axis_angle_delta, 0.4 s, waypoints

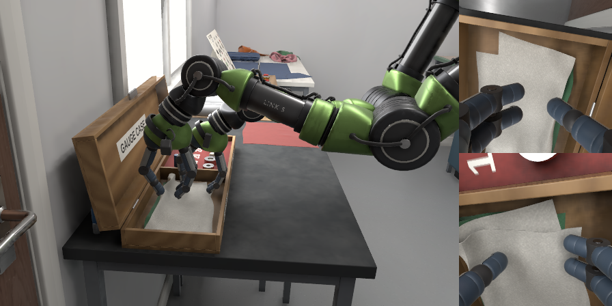R 675 -92 34, 23 10 -97, -97 6 -22, 50, tips 0 -34 145, 12 33 146, -12 33 146. L 708 84 102, 0 0 -100, 100 6 0, 20, tips 0 19 145, 12 -18 147, -12 -18 147. Base. Camera 556 800 464, 5 -93 -36, -100 -6 3

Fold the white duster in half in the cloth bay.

right position: 0.0 -0.3 -0.1; rotation: -0.56 0.15 -0.81 0.2; gripper: 5.0; thumb: 0.0 0.0 0.0; index: 0.0 0.0 0.1; middle: 0.0 0.0 0.0
left position: 0.0 0.0 0.0; gripper: 2.0; thumb: 0.0 0.0 0.0; index: 0.0 0.0 0.0; middle: 0.0 0.0 0.0
base: 0.0 0.0 0.0
